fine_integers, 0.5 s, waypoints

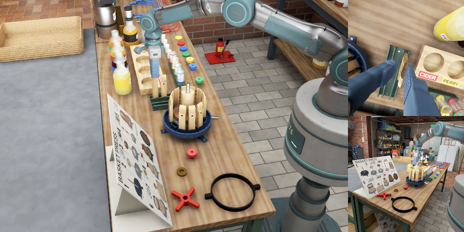R 669 -400 157, 0 0 -100, 12 -99 0, 22. Camera 700 940 1034, -7 -76 -65, -100 9 -1
66944,-39956,15671,31360,1853,74,2151

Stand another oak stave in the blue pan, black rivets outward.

66965,-39824,12366,31392,1713,37,0
